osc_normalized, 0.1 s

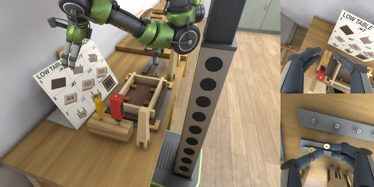R 206 -302 796, 0 0 -100, 31 -95 0, 16, tips 0 -17 129, 12 15 131, -12 16 130. L 350 332 1121, 34 13 -93, 31 -95 -2, 33, tips 0 26 145, 12 -25 146, -12 -25 146. Base. Camera -54 781 1413, 26 -75 -61, -94 -33 0

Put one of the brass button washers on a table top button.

[-0.003, -0.002, -0.033, 0.000, 0.000, 0.000, 0.75, 0.000, 0.000, 0.000, 0.000, 0.000, 0.000, 0.000, 0.000, 0.000, 0.000, 0.000, 0.000, 0.000, 0.000, 0.000, 0.48, 0.000, 0.000, 0.000, 0.000, 0.000, 0.000, 0.000, 0.000, 0.000, 0.000, 0.000, 0.000]
